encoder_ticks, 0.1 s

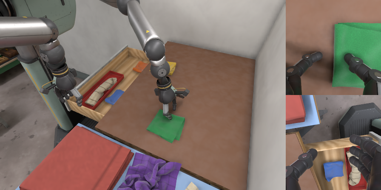R joints 106 44 -118 143 -71 -6 9, 324 -196 901, -1 0 -100, -100 7 1, 60, tips 0 -39 145, 23 38 147, 0 38 147, -23 38 146. L joints 85 -6 -115 41 -58 0 -126, 719 1 821, 31 0 -95, 3 -100 0, 40, tips 0 29 145, 23 -102 129, 0 -28 146, -23 -103 129. Torso joints 735. Base. Camera 844 -506 1429, -34 63 -70, 89 46 -2
3249,2551,706,3676,1238,1975,2152,60,0,-39,145,23,38,147,0,38,147,-23,38,146,3013,1980,741,2518,1386,2045,614,40,0,29,145,23,-102,129,0,-28,146,-23,-103,129,735,0,0,2048

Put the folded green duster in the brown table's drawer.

3249,2551,706,3676,1238,1975,2152,60,0,-40,145,23,38,147,0,38,147,-23,38,147,3010,1978,740,2513,1388,2046,612,40,0,29,145,23,-102,129,0,-27,146,-23,-103,129,735,0,0,2048
